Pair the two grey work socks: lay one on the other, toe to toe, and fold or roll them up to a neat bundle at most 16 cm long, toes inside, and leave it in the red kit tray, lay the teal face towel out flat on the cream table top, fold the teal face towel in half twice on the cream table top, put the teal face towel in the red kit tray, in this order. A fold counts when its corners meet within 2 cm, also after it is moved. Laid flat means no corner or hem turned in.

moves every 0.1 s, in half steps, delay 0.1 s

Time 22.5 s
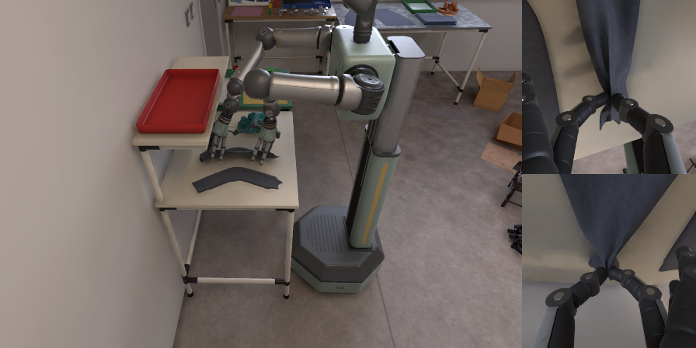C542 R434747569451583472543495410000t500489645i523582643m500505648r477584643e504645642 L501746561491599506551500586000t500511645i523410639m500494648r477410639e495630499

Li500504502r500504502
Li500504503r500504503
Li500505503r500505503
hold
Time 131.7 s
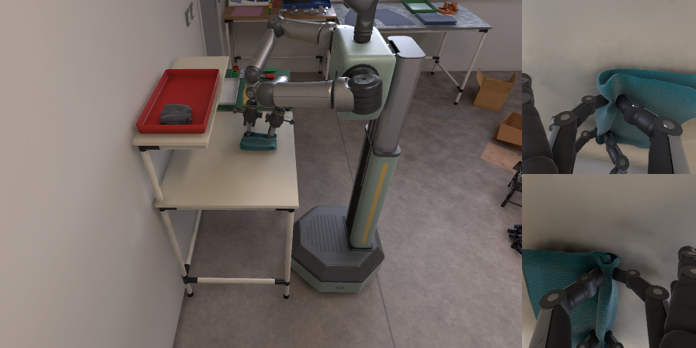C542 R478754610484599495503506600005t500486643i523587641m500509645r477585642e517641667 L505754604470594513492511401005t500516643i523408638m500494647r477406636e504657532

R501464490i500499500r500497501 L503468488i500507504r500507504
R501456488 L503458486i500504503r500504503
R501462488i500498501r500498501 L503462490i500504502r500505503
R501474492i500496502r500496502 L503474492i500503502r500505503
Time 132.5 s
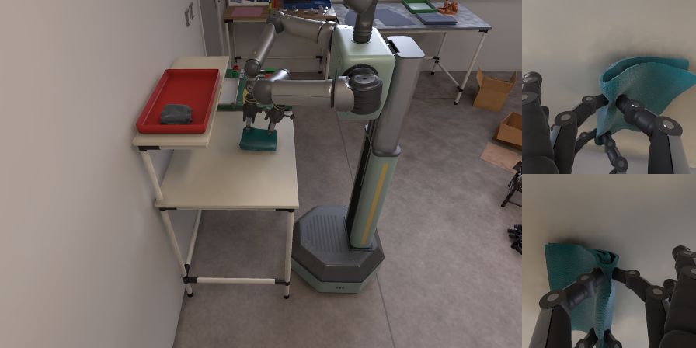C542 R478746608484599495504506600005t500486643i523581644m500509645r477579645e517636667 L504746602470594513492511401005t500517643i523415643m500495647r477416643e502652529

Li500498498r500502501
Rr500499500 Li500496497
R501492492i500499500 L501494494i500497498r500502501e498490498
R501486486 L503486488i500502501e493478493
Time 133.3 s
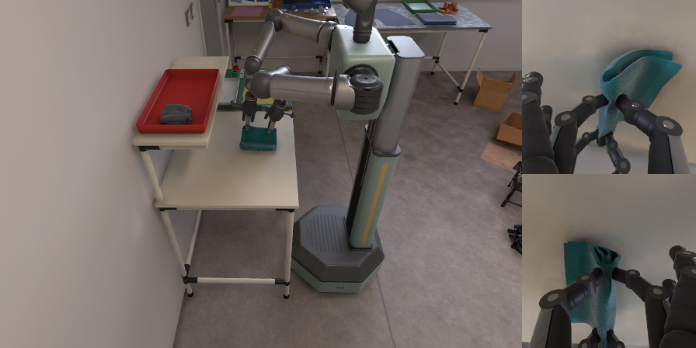C542 R477737600483598494504507600005t500486643i523578645m500509645r477577645e515632663 L504738595470594514491512401005t500517643i523416643m500495647r477419644e499640524

R500426432498498502500 L501424442500500498500i500502501r500501500e491410451
R500416432496500502500 L499416440i500502501r500502501e497404442
R500404434 L499404442e509390443
R500394436496500500500 L501392440r500502501e514400432
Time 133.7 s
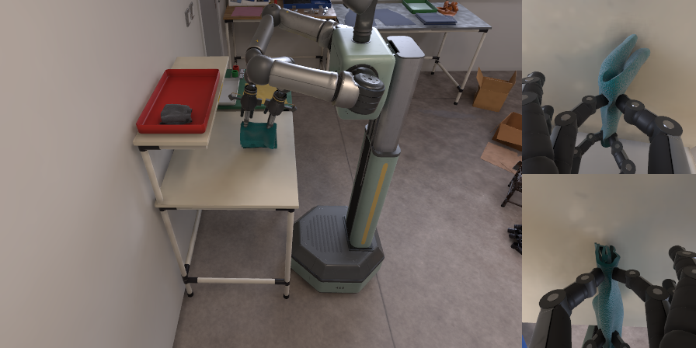C542 R477719585482598492503509600005t500486643i523578645m500509645r477577645e512622655 L504719583471595515491513401005t500517643i523418644m500495647r477421645e499619513

R500384438 L501384440i500501500e526400427
R500376438496498502500e506424459 L499376440498498500500e539392420
R501376440e518410456 L499376440i500502500e545406418
R501372440496500500500e522414454 L499374440i500503501e558408412
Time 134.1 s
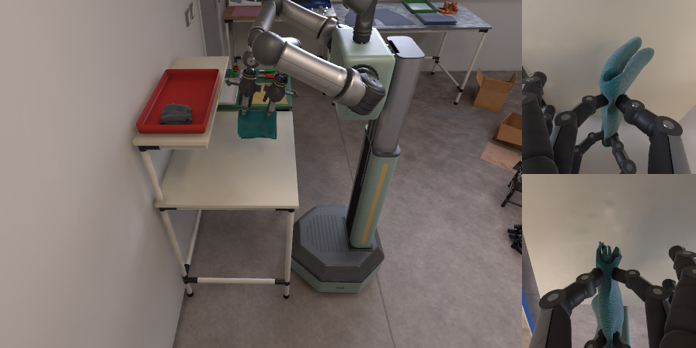C542 R476693572481597489502512599005t500486644i523578645m500508645r477577645e513605646 L503693570470594514492512401005t500517643i523420644m500495647r477422645e506597495

R501374440496500500500e526420451 L499374440498500500500e570412413
R499374442e533420449 L499372442e570432413
R499374442496498502500e535426445 L499372442498498500500e577442417
R499376442e543426444 L497374442e586444426
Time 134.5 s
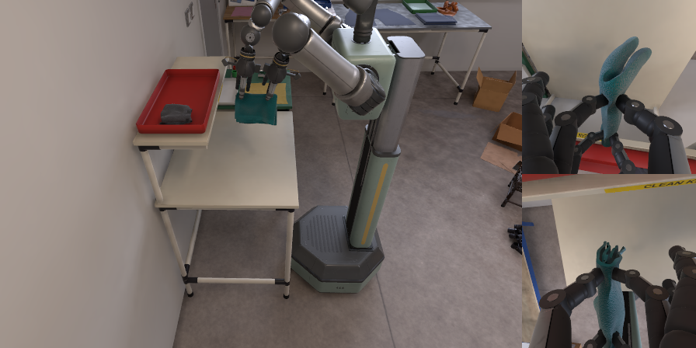C542 R475666559480597486501514599005t500486644i523578645m500508645r477577645e521588636 L503666557470594514492512401005t500517643i523422645m500495647r477422645e523580476

R489380447496500502500e543434440 L487380447496498502500e577456443
R476390452494500505500e531454443 L476392454494498503500e573460465
R453412466492498505500e516476450 L453410468494498505500e560464493
R428428478491496507500 L428426480493496507500e532472517
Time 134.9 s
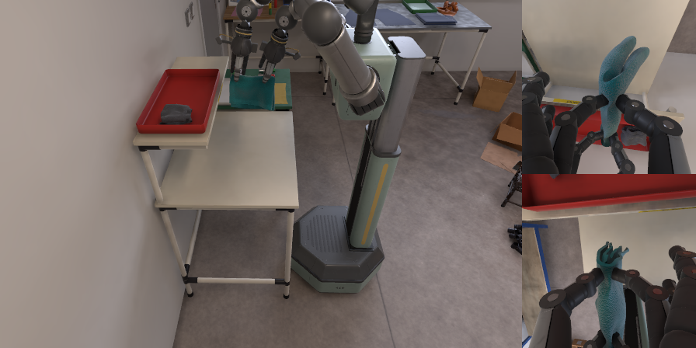C542 R470642548478596483500518598005t500486644i523578645m500508644r477577645e528577623 L497642546468594511492509401005t500517643i523422645m500495647r477422645e539571467

R405448491489498509500 L405448493491496509500e504482542
R386460500489498511500 L386458502489496511500e502478564
R380472505487496513500 L380472505487494513500e499478578
R384476505488496517500 L382478507488494519500e487488579
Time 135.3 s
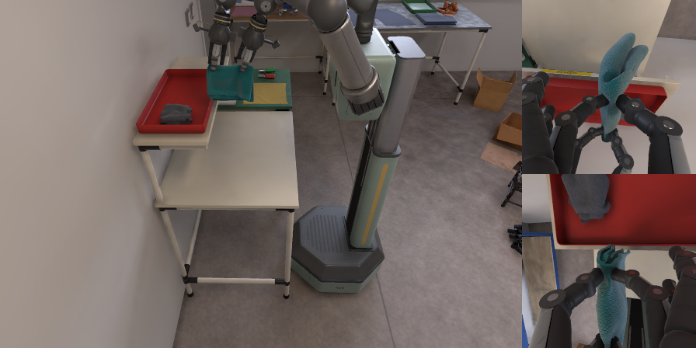C542 R446633547472593474496526597005t500485644i523578645m500508644r477577645e525579613 L473633545462592503496501400005t500517643i523422645m500495646r477422645e540566479

R390488508486494523500 L390490508488492525500e475502575
R396502507485492530500 L396502509487490529500e468510571
R399516511483492534500 L401516513485490534500e464516570
R405526515483492536500 L405528517485490535500e456526566
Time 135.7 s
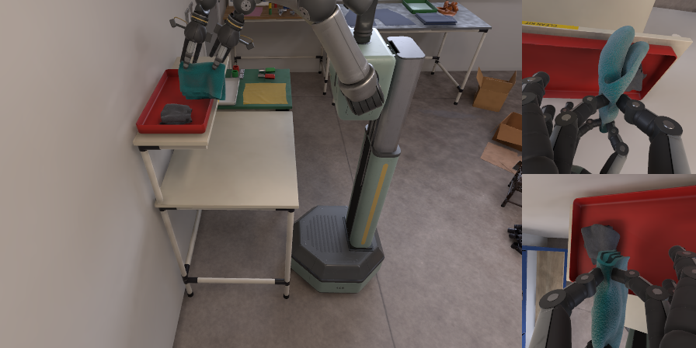C542 R422633548457582464485533593005t500485644i523578645m500508644r477577645e518587615 L449633546445583491503491400005t500517643i523422645m500495646r477422645e535567494

R419534517485492532500 L420536521487490531500e454534564
R436540522486494523500m500470482 L436542526488492525500e458536566
R457544530489496513500 L457546534493496515500e464536564
R474546541496498504500 L474548545498500504500e467536557
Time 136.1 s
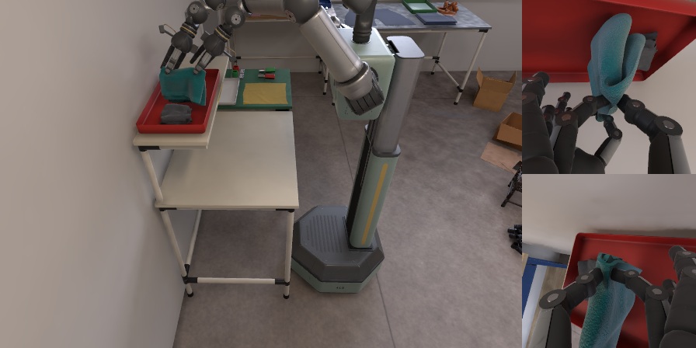C542 R406642553446571454475538589004t500485644i523578645m500507644r477577645e512596625 L433641551433571481511484402005t500518643i523422645m500496646r477422645e526574508

R489542551502502496500 L491548553504504496500e470536545
R499540558507506489500 L503546560507508489500t500479490e473534533
R506542564515510487500 L508544566513512489500e474532518
R506538564519514488500 L506540564519514488500e472528505
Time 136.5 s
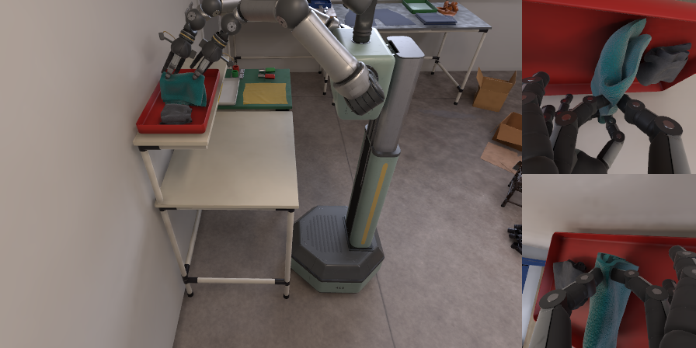C542 R405651566449576460481535592004t500485644i523578645m500507644r477577645e511599628 L432651564437576488505488401005t500518643i523422645m500496646r477422645e521580514

R506538562525516490500 L506540562523518490500
R506540562531518491500 L506540562527520491500
R505538558535520493500m500470481 L505540560532522493500
R505536556538522495500t500522489 L505540556532524495500
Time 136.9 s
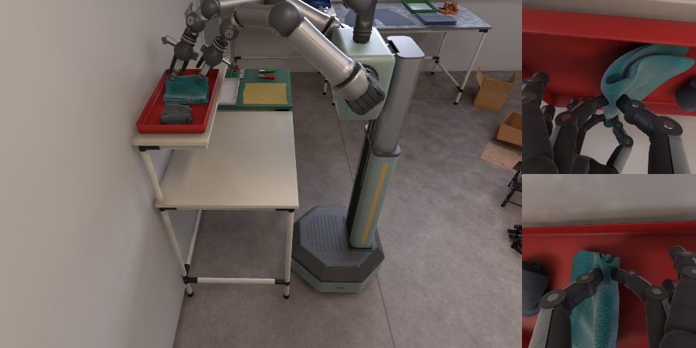C542 R405660581451586484495516599005t500486644i523578645m500508645r477577645e511597623 L433660579442581511491507401004t500517643i523422645m500495647r477422645e515586509

R504532548536520497500e487520443 L507534550530522497500
R506526540530516499500m500469480e484528451 L506526540526518500500t500480491m500535475
R507520530522512500500e487526463 L505518528518514500500
R506510520514508501500e489520473 L506512518512510501500
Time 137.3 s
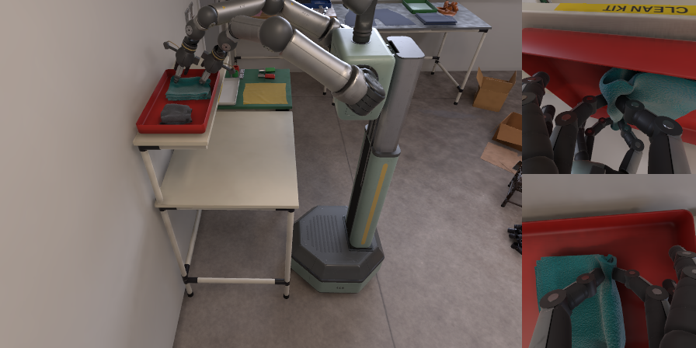C542 R406667590452587509507494600004t500486643i523578645m500509645r477577645e510600614 L433667588446577533478525406004t500516642i523422645m500495647r477422645e509593501

R505504510e488516481 L505504510
R504502502502502500500 L504500504
hold
hold
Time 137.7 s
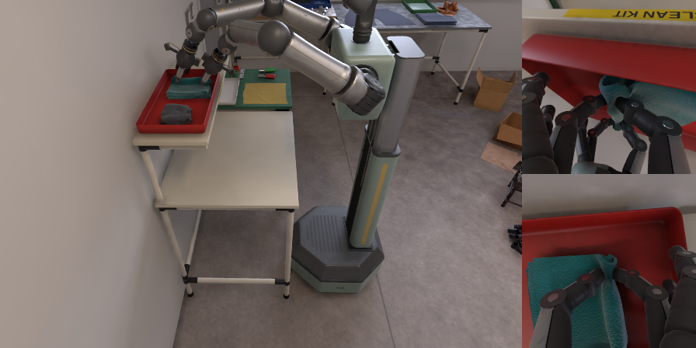C542 R406667591452587512509491599004t500487643i523578645m500509645r477577645e509601613 L433668590446576536476527407004t500516642i523422645m500495647r477422645e508594500

hold
Le509488511
Le522470522
Le529462530
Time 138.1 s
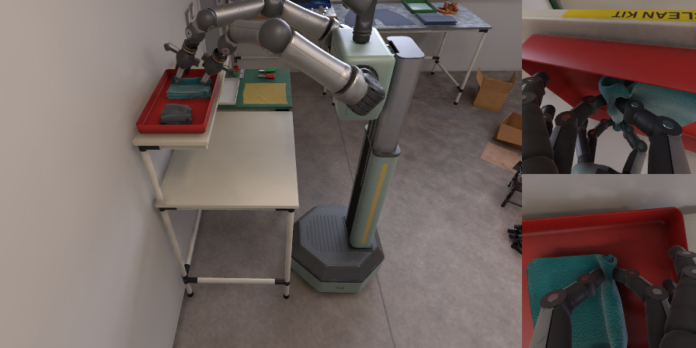C542 R406667591452587512509491599004t500487643i523578645m500509645r477577645e509601613 L433668590446576536476527407004t500516642i523422645m500494647r477422645e511590502

L504498500e529464535
R504498502 Le532468537
L502498498e532472539
L502498498e528478540
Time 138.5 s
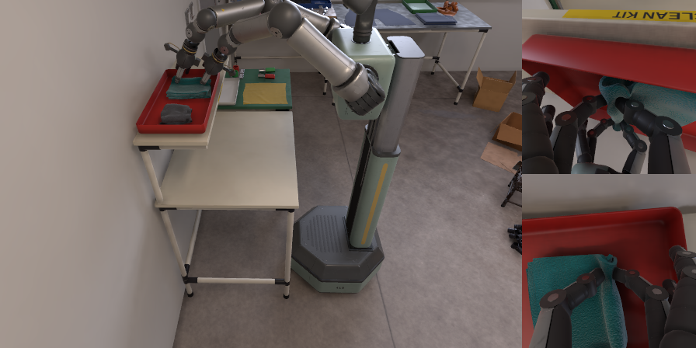C542 R406667591452587512509491599004t500487643i523578645m500509645r477577645e509601613 L433668590446576536476527407004t500516642i523422645m500494647r477422645e518582510

Re493516495 L502498498e516488527
Re490524497 Le503500510
Re488528497
R502500498e488528495
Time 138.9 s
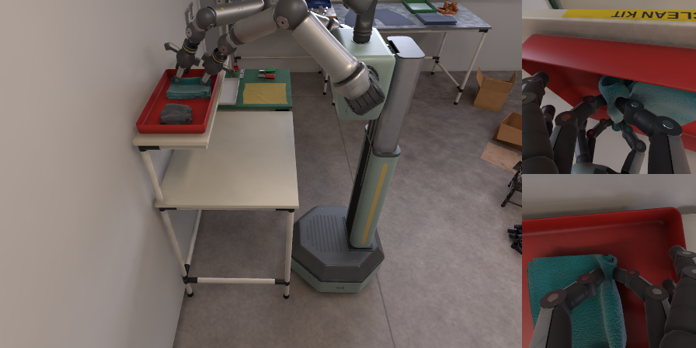C542 R406667591452587512509491599004t500487643i523578645m500509645r477577645e508604614 L433668590446576536476527407004t500516642i523422645m500494647r477422645e521580513

R504496496502500502500e489522491 L502494496502496500500
R505488488506498503500 L503486488508488503500e508492499
R506478475511494505500 L504476476513478507500e516484495
R505464461513492507500 L505464463515470511500e517480484
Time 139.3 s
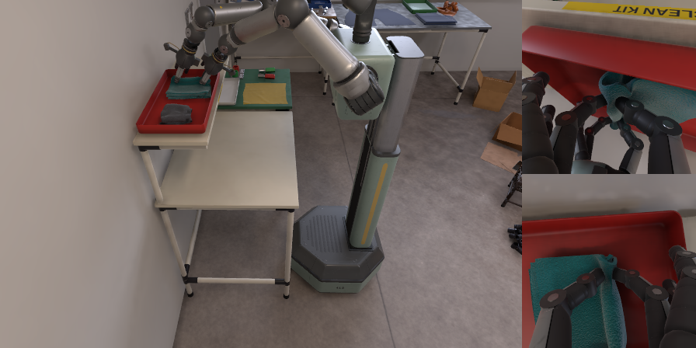C542 R406665589450586515507487599004t500487643i523578645m500509645r477577645e507605612 L433665587442573535483531407004t500516642i523422645m500495647r477422645e524577512

R504456453515492511500 L504456453515468513500e518478478
R503454449515494513500 L503452449511478515500e522476478
R503454449513496515500 L502454452506486518500
R502454454511496515500 L500456454502490518500e529476491
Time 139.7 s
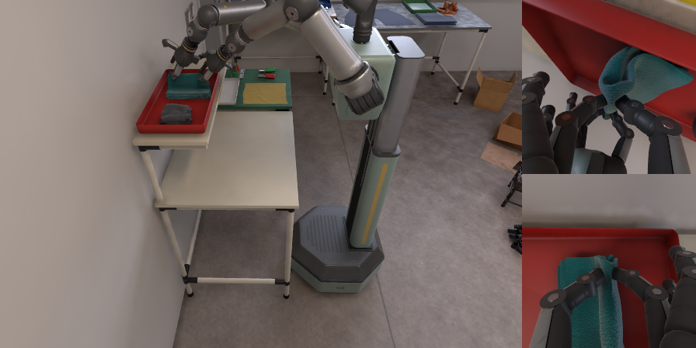C542 R405655578442579521504478597004t500487643i523578645m500509645r477577645e510602602 L433656577428563530496538408004t500516642i523422645m500495647r477422645e529571507

R502460460509496513500 L503460462499494516500e527480491
R503468470507498511500 L503468472499496512500e508492479
R504480482505498508500 L502480482499496508500e491504473
R502496496 L502494498500498502500e480512484
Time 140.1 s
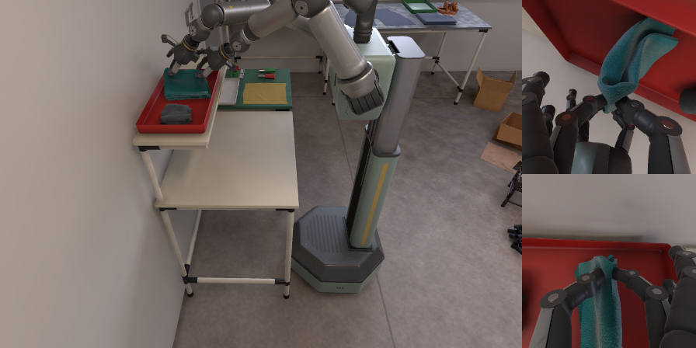C542 R405648571436573524504472596004t500487643i523578645m500509645r477577645e512600596 L433649570422556527495538407004t500516643i523422645m500495647r477422645e533568503

R501508512500500498500 L501508512500500496500e475518492
R502518526499502494500 L502516524499502494500e467524495
R503526536499502492500 L505524534499504490500e457532496
R506532542497504490500 L506530540499506488500e449542497
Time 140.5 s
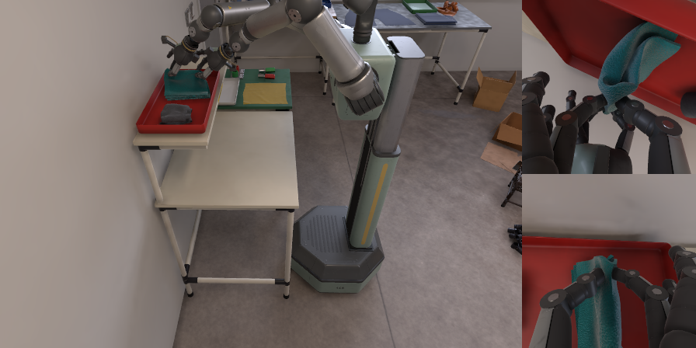C542 R405652576439575524504473596004t500487643i523578645m500509645r477577645e511601598 L433652574425560528496537407004t500516643i523422645m500495647r477422645e527573501

R506536544495504488500 L504536544499506486500e444552499
R504540546493504487500 L504540546499508486500e444556505
R504540546489504487500 L504538544497510486500e457546514
R504536542485506489500 L506534540493516487500e472534521
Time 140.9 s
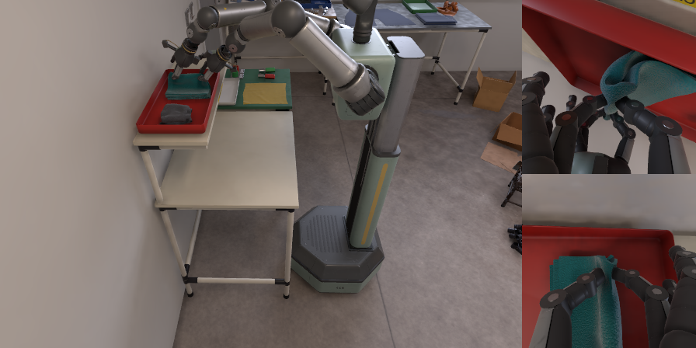C542 R405661585447582521504478597004t500487643i523578645m500509645r477577645e508604606 L433661584434568531494536407004t500516643i523422645m500495647r477422645e517583502

R505530538485506491500 L505530536491522489500e480526522
R507522530485506493500 L505522528489524493500
R506514520488506495500 L504516518489524495500
R505508512490504499500m500468480 L503508508494518497500
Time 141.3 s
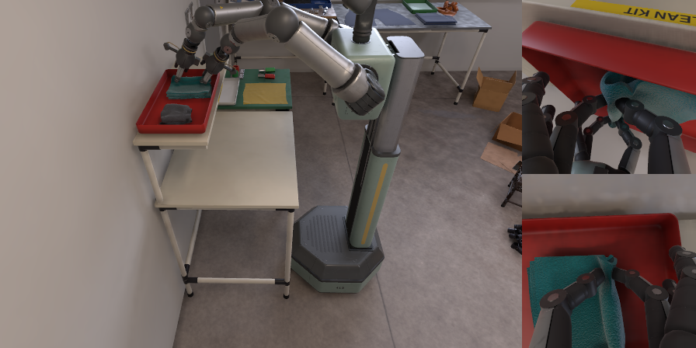C542 R406666592452587514508488599004t500487643i523578645m500508645r477577645e507606613 L433667590444575535481529406004t500516642i523422645m500495647r477422645e514586505

R505506506 L502504502496512498500
R504502502498502500500
hold
L502498500500502500500
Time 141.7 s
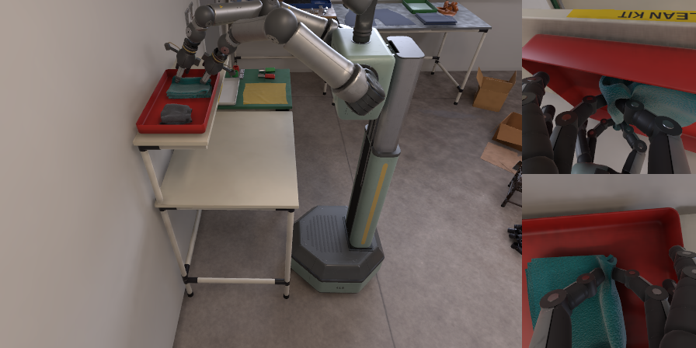C542 R406667592452587512509491599004t500487643i523578645m500508645r477577645e507606616 L433668591446576537476528407004t500516642i523422645m500495647r477422645e514587505

hold
L502500500500500500500
hold
L504498500
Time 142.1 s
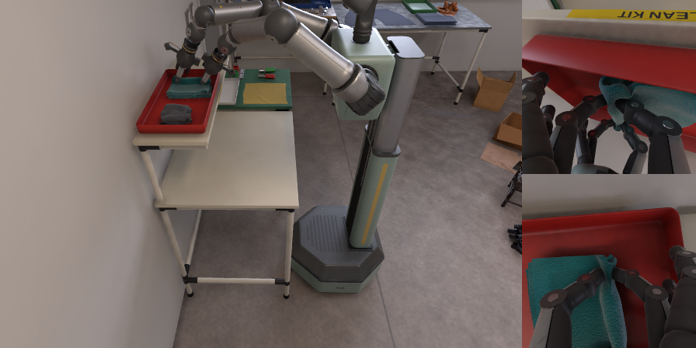C542 R406667592452587512509491599004t500487643i523578645m500508645r477577645e507606616 L433668591446576537476528407004t500516642i523422645m500495647r477422645e514587506

R504500502
hold
R504498502
hold
hold
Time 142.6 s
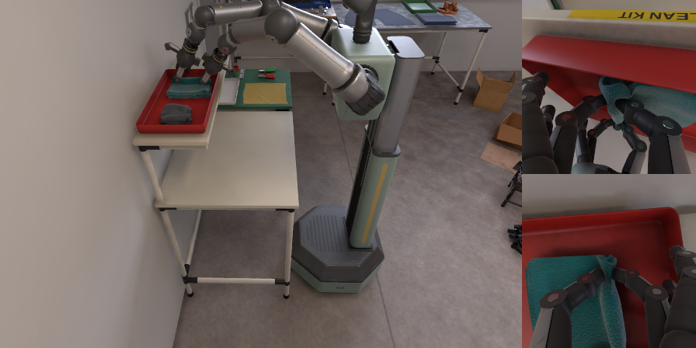C542 R406667593452587512509491599004t500487643i523578645m500508645r477577645e507606616 L433668591446576537476528407004t500516642i523422645m500495647r477422645e514587505

R503494494498498500500 L501492494498498500500
R503486488494498501500 L501486486494496501500
R504474480488496501500 L502474478490494501500
R505464469486492501500 L503464470486490501500
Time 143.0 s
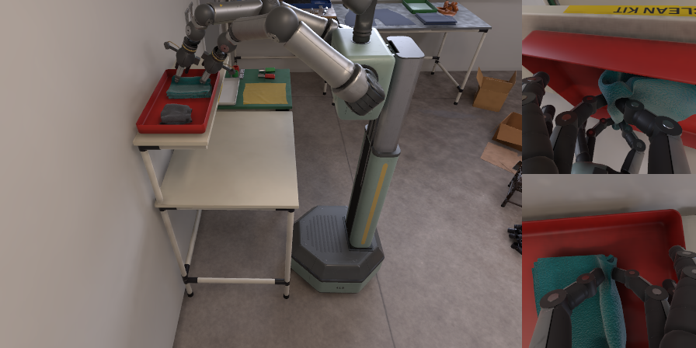C542 R406665590452587508507495600004t500486643i523578645m500508645r477577645e507605617 L433665588445577532478524405004t500516643i523422645m500495647r477422645e515585506

R505456463484490503500 L503454464484488503500
R502450458482490506500 L502450460484488505500
R502452460484492505500t500522489 L500452458486490505500e514484501
R502456460486492505500 L500456460488492505500e512488499
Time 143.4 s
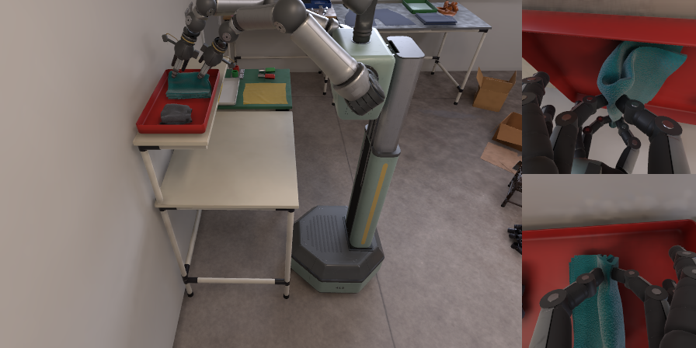C542 R406655581449586494500507600004t500486644i523578645m500508645r477577645e509602618 L433655580441578519486513402004t500516643i523422645m500495647r477422645e521579507

R503462462489492507500 L500460460489492507500
R503470468491494507500 L501468466491492507500
R504478478 L502476476494494505500
R503486484496498502500 L503484484496498502500
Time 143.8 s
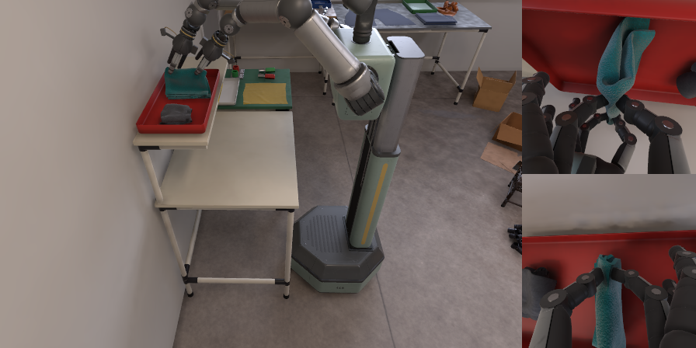C542 R405648574446583486496513599004t500486644i523578645m500507645r477577645e510600618 L433648573437577511491506401004t500517643i523422645m500495647r477422645e524576507

hold
R502498498
L502498500500498500500
hold
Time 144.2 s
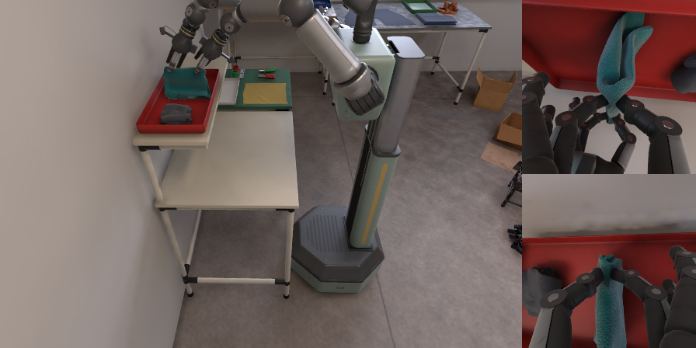C542 R405648573446583485495514599004t500486644i523578645m500507645r477577645e510600617 L432648571437577510491505401004t500517643i523422645m500495646r477422645e525575507

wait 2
L504498500
R504498500
L504498502
hold
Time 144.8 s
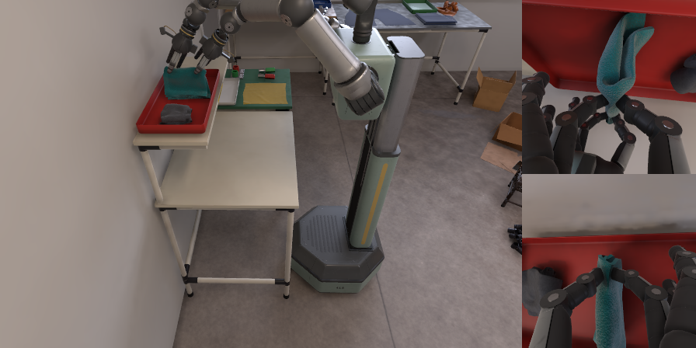C542 R405647573446583485495514599004t500486644i523578645m500507645r477577645e510600617 L433648572436577510491506401004t500517643i523422645m500495646r477422645e525575507

hold
hold
R504502504 L502502502500502500500
R505506508502500500500 L503506506502502500500
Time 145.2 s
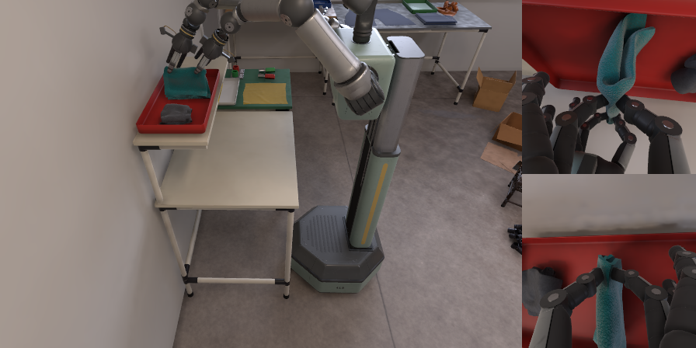C542 R405648573446583485495514599004t500486644i523578645m500507645r477577645e510600618 L433648572437577510491506401004t500517643i523422645m500495646r477422645e525575507

R503514514504502498500 L503512514504504498500
R504520518506504495500 L504518520506504495500
R504526524508506495500 L504526524508506495500
R505532530512508495500 L505532530510508495500
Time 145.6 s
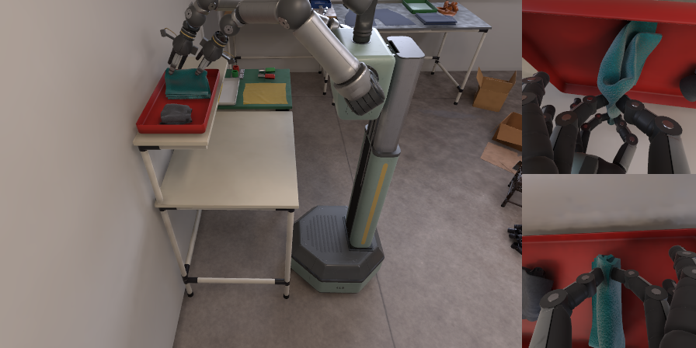C542 R405652578448585490498510599004t500486644i523578645m500508645r477577645e509601618 L433652576439578515488510401004t500517643i523422645m500495647r477422645e522578507

R505534532514508495500 L505536530512510495500
R505534530514508495500 L505536530512510495500
R505536528514508497500 L505536528514510495500e475526490
R506534524514508497500 L502532524514510497500
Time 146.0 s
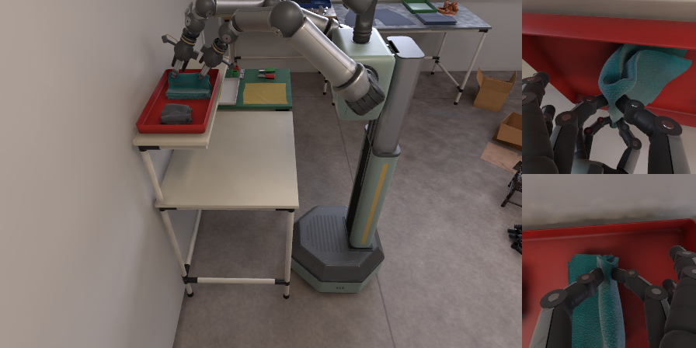C542 R406660585451587502504500600004t500486644i523578645m500508645r477577645e508604615 L433661583444578526482519404004t500516643i523422645m500495647r477422645e517583505

R506528520514508497500m500468479 L504526518512510499500
R505520514512506499500 L505522514510508499500
R505514508508504499500 L505514508508506499500
R505508506506504499500 L502508504506504499500
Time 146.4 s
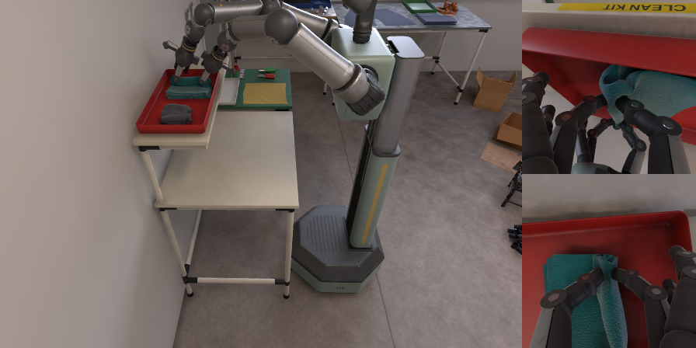C542 R406665588452587511508492599004t500487644i523578645m500508645r477577645e507606612 L433666587446577535477527406004t500516643i523422645m500495647r477422645e513587501

R504504504 L502502502
hold
hold
hold
hold
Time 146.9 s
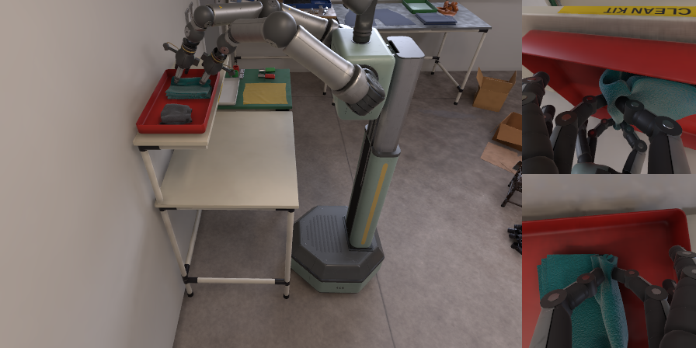C542 R406666589453587513509491599004t500487644i523578645m500508645r477577645e507606611 L433666587446576537476528407004t500516642i523422645m500495647r477422645e513588501

R504492496496498502500 L504492496496500500500
R505482489492496503500 L503482490494496501500
R505468484488494503500 L502468482490492503500
R504458474482490504500 L504456474484488505500
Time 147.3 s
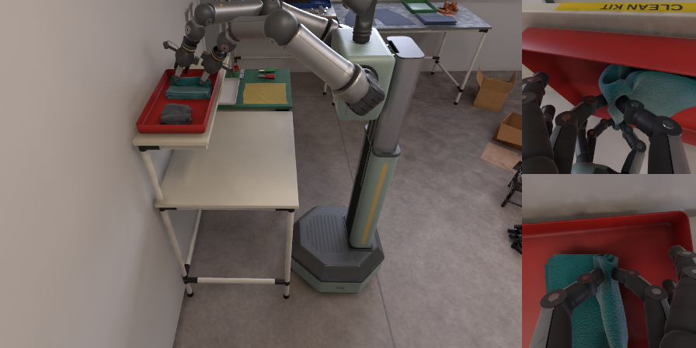C542 R406663586451587507507496600004t500487644i523578645m500508645r477577645e507604614 L433663585445577532479524405004t500516643i523422645m500495647r477422645e515585502

R505444463476486506500 L503442464480484506500e535464535
R506434457472484507500 L504430455476482506500
R508424455473484509500 L506422451477482508500
R512420453475484508500 L512420453479484508500
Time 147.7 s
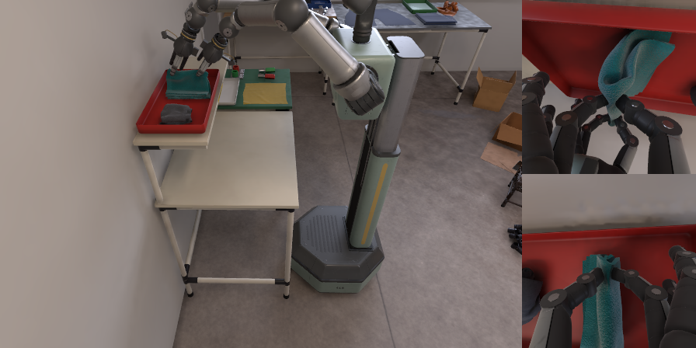C542 R406649577447584485495514599004t500486644i523578645m500508645r477577645e510600621 L433649576438578512490508401004t500517643i523422645m500495647r477422645e524576508

R524422456478486504500 L524422454482486502500
R542426456484490497500 L540424456486488497500
R565438462489494487500 L563436462491492487500e530476493
R585450466494496478500e524460480 L585448466494496478500
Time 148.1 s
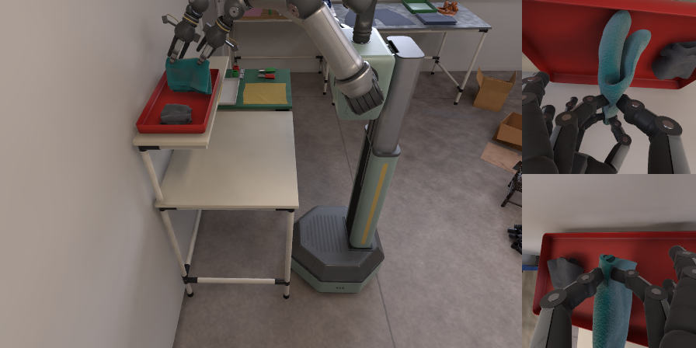C542 R414633568451582471488527596004t500486644i523578645m500507645r477577645e513594623 L442634567440580499498497400004t500517643i523422645m500495646r477422645e533569508

R604470472499500472500e537450491 L604470470497500472500
R619490479503502470500e545446506 L618490477501502470500
R629510486503502472500e545452528 L627508482503502472500
R630526490504502478500e528476546 L629524486504502478500
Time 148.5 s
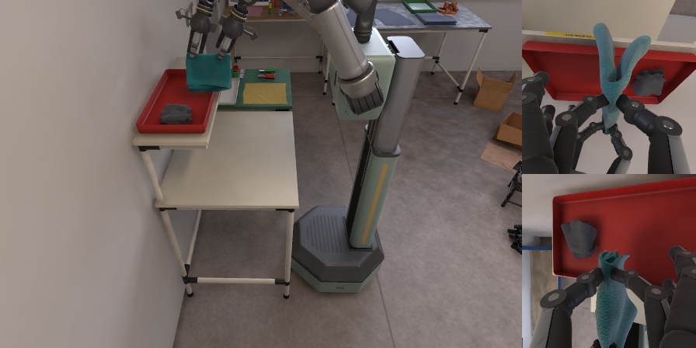C542 R439630563467590471494528596004t500486644i523578645m500507645r477577645e523582626 L466631561457590500497498400004t500517643i523422645m500495646r477422645e540564499

R630540492506502481500e513498555 L630540490502502482500
R622550493505502488500e505510556 L622552491503502486500
R604566495503500490500 L606566492503502488500
R586582496499500490500 L588582494499500490500
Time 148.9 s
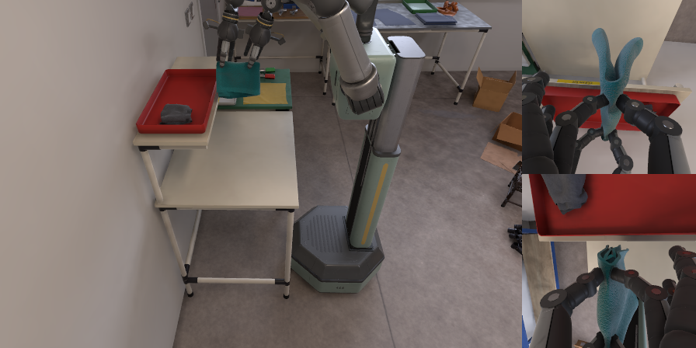C542 R465641561476594475498526597004t500486644i523578645m500507645r477577645e525584639 L492642559466594503495501400004t500517643i523422645m500495646r477422645e541564487

R558600497495500492500 L560600497495500492500
R538618501491498493500 L538618499493498493500e450528527
R520630502489498495500 L522630502491498493500e444532549
R512634503488498495500 L514634501488498495500e440540566
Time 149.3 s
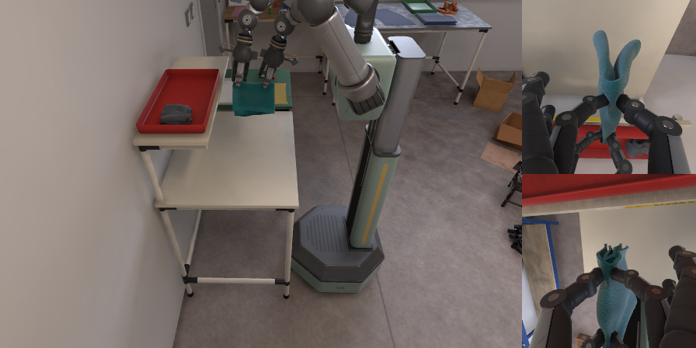C542 R474666560481593470498530595004t500486644i523578645m500507645r477577645e519597649 L501666559471596497497496400004t500517643i523422645m500495646r477422645e531570492

R510632501488498497500 L510632501488498497500e438550574
R510630499486496497500 L510630499488496497500e441558580
R510626499486496497500 L510626499488496499500e445564583
R506620501486498499500 L508620499490498499500e453568583
